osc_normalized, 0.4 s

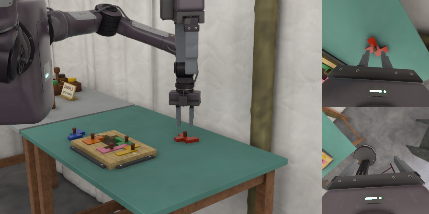R 432 -274 431, 0 0 -100, 0 -100 0, 110. L 542 468 67, 0 0 -100, 95 -30 0, 34. Base. Camera 309 -1069 573, 9 96 -27, 99 -10 -2

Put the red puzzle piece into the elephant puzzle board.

[0.000, 0.000, 0.000, 0.000, 0.000, 0.000, -1.00, -0.002, 0.001, -0.169, 0.000, 0.000, 0.000, 0.57, 0.000, 0.000, 0.000]
